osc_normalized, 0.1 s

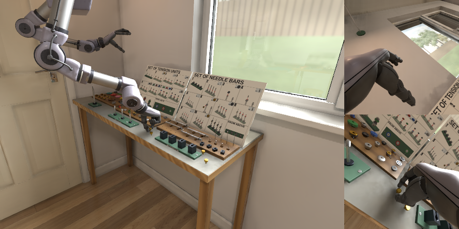R 273 -223 20, 7 3 -100, 90 42 8, 9, tips 15 29 124, 22 64 126, 5 43 74, -11 40 66, -27 37 60. L 289 257 416, 92 -15 -37, -34 20 -92, 96, tips 15 12 123, 26 -105 124, 5 -106 125, -16 -106 122, -40 -102 103. Base. Camera -19 -1079 434, 40 84 -35, 90 -43 1

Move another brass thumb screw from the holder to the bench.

[0.000, 0.000, 0.009, 0.000, 0.000, 0.000, 0.81, 0.000, 0.000, 0.000, 0.000, 0.000, 0.000, 0.000, 0.000, 0.000, 0.000, 0.000, 0.000, 0.000, 0.000, 0.000, 0.000, 0.000, 0.000, 0.000, 0.000, 0.000, -1.00, 0.000, 0.000, 0.000, 0.000, 0.000, 0.000, 0.000, 0.000, 0.000, 0.000, 0.000, 0.000, 0.000, 0.000, 0.000, 0.000, 0.000, 0.000]
